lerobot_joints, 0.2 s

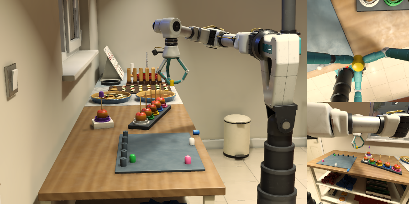R joints 92 73 -77 112 -85 102 0, 424 -312 1015, 0 1 -100, -77 -64 0, 20, tips 0 -16 167, 14 8 167, -14 9 167. Torso joints 339. Base. Camera 572 1597 1379, -3 -98 -22, -100 3 -1
{"j1.pos": 91.9, "j2.pos": 72.6, "j3.pos": -76.7, "j4.pos": 112.4, "j5.pos": -85.2, "j6.pos": 101.6, "j7.pos": 0.2, "grip.pos": 11, "thumb_x.pos": 0.0, "thumb_y.pos": -15.6, "thumb_z.pos": 167.0, "index_x.pos": 14.3, "index_y.pos": 8.5, "index_z.pos": 166.8, "middle_x.pos": -14.3, "middle_y.pos": 8.5, "middle_z.pos": 166.9, "t1.pos": 339.0, "forward.pos": 0.0, "left.pos": 0.0, "turn_left.pos": 0.0}

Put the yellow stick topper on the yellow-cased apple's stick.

{"j1.pos": 91.5, "j2.pos": 76.6, "j3.pos": -75.7, "j4.pos": 103.5, "j5.pos": -87.4, "j6.pos": 102.8, "j7.pos": -13.0, "grip.pos": 3, "thumb_x.pos": 0.0, "thumb_y.pos": -12.5, "thumb_z.pos": 165.4, "index_x.pos": 10.7, "index_y.pos": 5.9, "index_z.pos": 164.8, "middle_x.pos": -10.7, "middle_y.pos": 5.7, "middle_z.pos": 164.8, "t1.pos": 339.0, "forward.pos": 0.1, "left.pos": 0.0, "turn_left.pos": 0.0}
